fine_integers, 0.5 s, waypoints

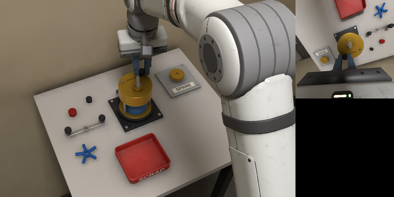R 649 -56 125, 0 0 -100, 25 97 0, 16. Camera 92 220 763, 56 -30 -77, -44 -90 3
64885,-5629,12543,-3945,-31157,66,1579

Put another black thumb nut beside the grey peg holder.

63682,-8197,14616,-14865,-27665,59,0
